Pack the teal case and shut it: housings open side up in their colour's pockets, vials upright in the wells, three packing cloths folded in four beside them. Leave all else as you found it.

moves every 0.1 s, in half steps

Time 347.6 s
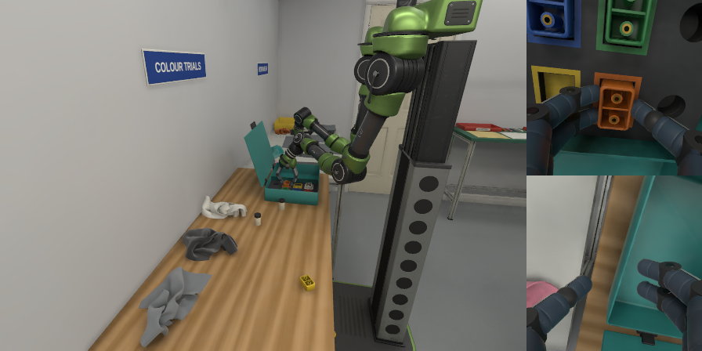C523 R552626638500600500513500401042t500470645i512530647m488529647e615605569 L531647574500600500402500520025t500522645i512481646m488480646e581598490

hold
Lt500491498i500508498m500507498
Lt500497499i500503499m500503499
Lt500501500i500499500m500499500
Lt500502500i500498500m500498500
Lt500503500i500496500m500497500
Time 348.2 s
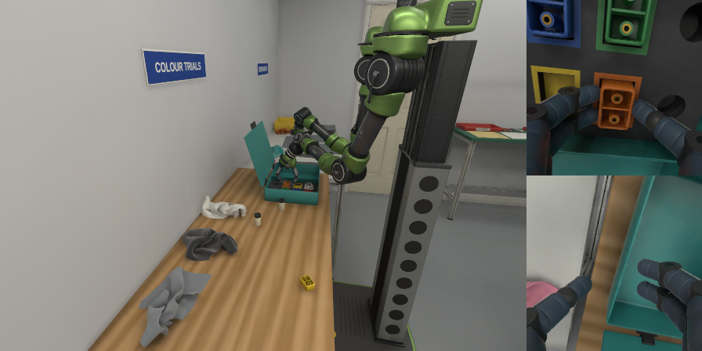C523 R552626638501600500513500401042t500470645i512530647m488529647e615605569 L531647574500600500402500520028t500524645i512479646m488478646e581598490

Lt500504500i500495500m500496500
Lt500506500i500492500m500495500
Lt500507501i500491501
Lt500506501i500492501m500497501
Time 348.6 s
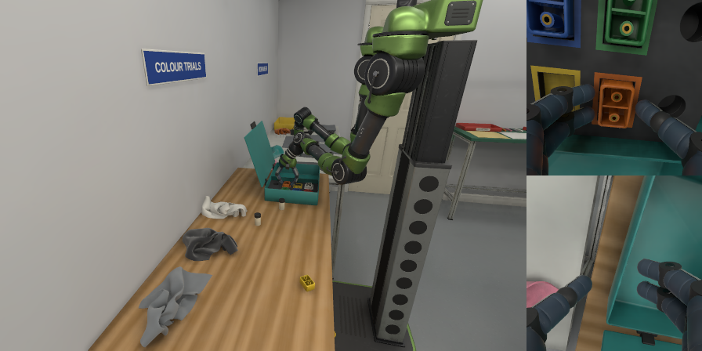C523 R552626638500600500513500401042t500470645i512530647m488529647e615605569 L531647574500600500402500520039t500529645i512473646m488474646e581598490

Lt500505501i500494501m500497501
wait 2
Lt500499500i500500499m500500499
Lt500494499i500504499m500503499
Lt500490498i500508499m500506499
Lt500487497i500510499m500508499
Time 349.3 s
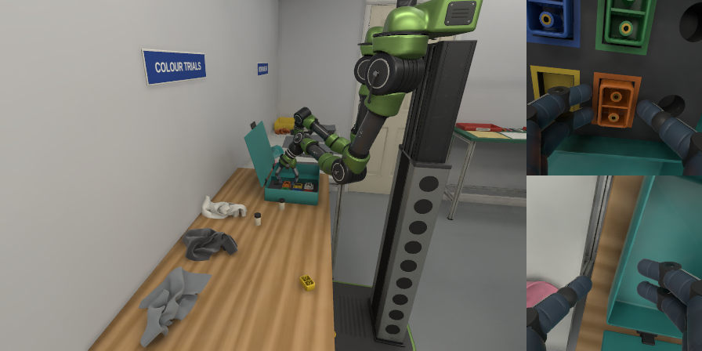C523 R552626638501600500513500401042t500470645i512530647m488529647e615605569 L531648574500600500402500520037t500528645i512473646m488475646e581599490

Lt500501501i500499501m500497501
L502488499m500494501
R501498497500502500500 L502468499t500507502m500492501
R501498497500504500500 L501442491500498500500m500495501
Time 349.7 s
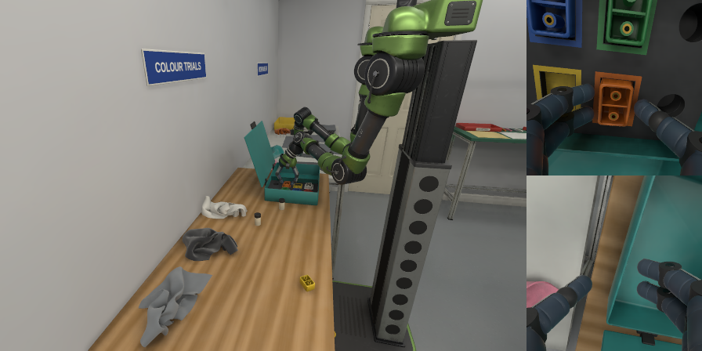C523 R552626638501600500513500401042t500470645i512530647m488529647e615605569 L531646574500600500402500520038t500528646i512473647m488473646e581598491

R501498497500506500500 L503418476500496500500t500501500m500499500
R501498497500506500500 L506420448500492500500
R501498496501506502500 L510444413500486500500
R501498496501508502500 L512474387500482500500
